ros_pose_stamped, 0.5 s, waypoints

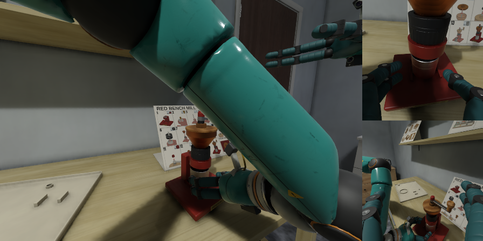R 488 -193 385, 11 99 -7, 99 -10 6, 126, tips 0 -75 146, 12 74 147, -12 74 147. L 513 -37 68, 77 47 -43, 51 -86 -1, 70, tips 0 44 146, 12 -43 147, -12 -43 147. Base. Camera 200 9 274, 99 9 -14, 9 -100 0
right_pose: {position: {x: 0.4884, y: -0.1934, z: 0.3855}, orientation: {x: -0.531, y: -0.505, z: -0.519, w: 0.441}}
right_gripper: {position: 0.1261}
right_thumb: {thumb_x: 0.0000, thumb_y: -0.0749, thumb_z: 0.1456}
right_index: {index_x: 0.0115, index_y: 0.0736, index_z: 0.1467}
right_middle: {middle_x: -0.0115, middle_y: 0.0736, middle_z: 0.1467}
left_pose: {position: {x: 0.5133, y: -0.0367, z: 0.0683}, orientation: {x: -0.815, y: -0.222, z: -0.515, w: 0.146}}
left_gripper: {position: 0.0701}
left_thumb: {thumb_x: 0.0000, thumb_y: 0.0443, thumb_z: 0.1456}
left_index: {index_x: 0.0115, index_y: -0.0429, index_z: 0.1468}
left_middle: {middle_x: -0.0115, middle_y: -0.0429, middle_z: 0.1467}
base: {forward: 0.0000, left: 0.0000, turn_left: 0.000}

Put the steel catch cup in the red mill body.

right_pose: {position: {x: 0.4884, y: -0.1934, z: 0.3857}, orientation: {x: -0.531, y: -0.503, z: -0.520, w: 0.441}}
left_pose: {position: {x: 0.4506, y: -0.0556, z: 0.0798}, orientation: {x: -0.814, y: -0.225, z: -0.514, w: 0.148}}
left_gripper: {position: 0.0705}
left_thumb: {thumb_x: 0.0000, thumb_y: 0.0446, thumb_z: 0.1456}
left_index: {index_x: 0.0115, index_y: -0.0427, index_z: 0.1468}
left_middle: {middle_x: -0.0115, middle_y: -0.0433, middle_z: 0.1467}
